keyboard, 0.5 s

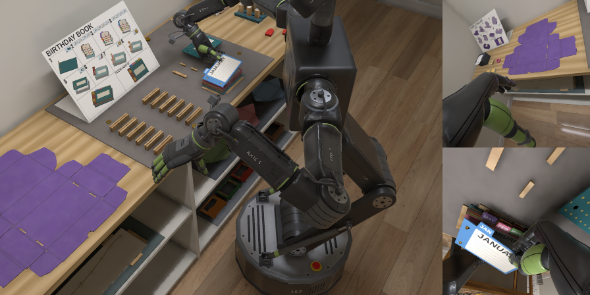R -27 1122 1552, 81 13 -58, 0 98 22, 0, tips 15 41 123, 21 52 126, 3 52 125, -13 52 121, -28 48 109. L -116 891 757, 0 100 0, 100 0 -1, 96, tips 15 12 123, 21 -106 124, 4 -106 125, -13 -107 122, -28 -104 102. Base. Camera 1990, -1 73 69, 100 2 0

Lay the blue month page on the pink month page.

R> s1 i3 l2
